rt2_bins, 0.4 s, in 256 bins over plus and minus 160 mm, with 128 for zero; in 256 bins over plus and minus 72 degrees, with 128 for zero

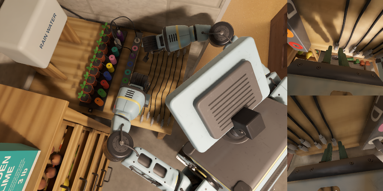R 672 -194 28, 23 -44 -87, 88 48 -1, 20. L 481 159 29, -25 45 -86, -88 -47 0, 20. Base. Camera 290 237 1030, 22 -16 -96, -73 -68 -5

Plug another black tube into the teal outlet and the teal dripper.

0 128 128 119 128 128 128 208 128 128 120 128 128 128 208 128 128 128
